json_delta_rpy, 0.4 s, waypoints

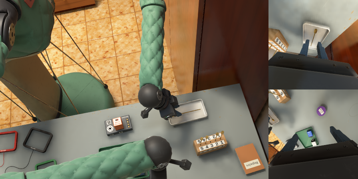R 600 -655 210, 0 0 -100, 0 -100 0, 110. L 675 -376 57, 47 9 -88, -19 98 0, 28. Camera 646 -915 1288, -11 46 -88, 99 -1 -12

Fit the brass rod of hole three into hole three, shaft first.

{"right": {"position": {"x": 0.0, "y": -0.1, "z": -0.1}}, "left": {"position": {"x": 2.6, "y": 0.9, "z": -38.3}, "rotation": {"roll": 0.0, "pitch": 0.1, "yaw": 0.5}}}
